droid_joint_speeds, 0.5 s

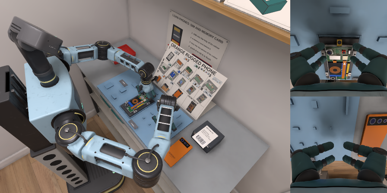R joints 93 54 -100 106 -91 82 -51, 466 -226 74, 0 0 -100, 20 -98 0, 18, tips 19 -17 109, 19 17 109, -19 17 109, -19 -17 109. L joints 75 18 -83 83 -105 91 -13, 490 31 41, -1 1 -100, 22 -98 -1, 61, tips 19 39 121, 19 -39 121, -19 -39 121, -19 38 121. Torso joints 646. Base. Camera 175 -588 900, 28 56 -78, 90 -44 1

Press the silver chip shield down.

[0.00, 0.00, 0.00, 0.00, 0.00, 0.00, 0.00, 0.84, 0.000, 0.000, 0.000, 0.000, 0.000, 0.000, 0.000, 0.000, 0.000, 0.000, 0.000, 0.000, -0.03, 0.03, 0.04, 0.10, 0.13, 0.07, 0.04, 0.61, 0.000, -0.019, -0.015, 0.000, 0.020, -0.015, 0.000, 0.018, -0.015, 0.000, -0.016, -0.014, 0.000, 0.000, 0.000, 0.000]
